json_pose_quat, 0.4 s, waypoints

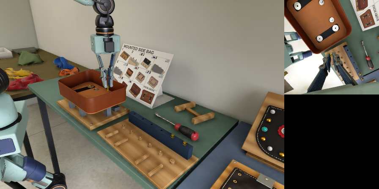R 430 -19 206, -1 -1 -100, 100 9 -1, 9. Base. Camera 276 -727 477, 36 84 -41, 92 -39 2
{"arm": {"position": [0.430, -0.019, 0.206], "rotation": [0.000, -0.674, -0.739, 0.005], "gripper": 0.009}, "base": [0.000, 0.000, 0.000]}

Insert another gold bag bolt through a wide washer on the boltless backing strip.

{"arm": {"position": [0.386, 0.032, 0.196], "rotation": [0.004, -0.555, -0.832, 0.006], "gripper": 0.000}}
